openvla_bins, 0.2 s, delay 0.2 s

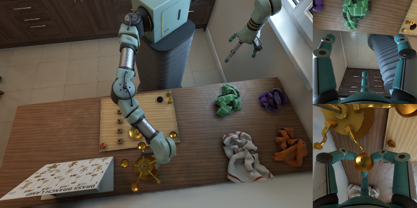R 30 280 807, 0 45 89, 44 -80 40, 36, tips 0 -30 132, 21 11 132, -22 11 132. L 414 -269 774, 2 39 92, -75 61 -24, 142, tips 0 82 147, 71 -41 147, -71 -41 147. Base. Camera 1010, -2 -39 -92

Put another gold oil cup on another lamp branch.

122 121 131 128 128 128 36 128 128 128 128 128 128 128 128 128 128 128 128 128 128 128 255 128 128 128 128 128 128 128 128 128 128 128 128
